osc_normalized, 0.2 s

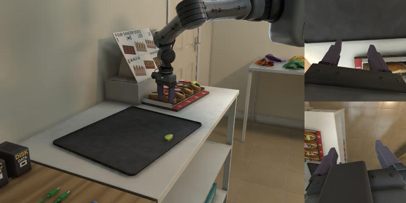R 392 -158 523, 0 0 -100, -50 -87 0, 94. L 212 576 100, 1 0 -100, 91 42 1, 63. Base. Camera -1037 1004 529, 91 -26 -32, -28 -96 0

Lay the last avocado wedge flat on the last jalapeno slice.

[0.000, 0.000, 0.000, 0.000, 0.000, 0.000, -1.00, -0.271, 0.059, -0.005, -0.004, 0.005, 0.500, -0.33, 0.000, 0.000, 0.000]
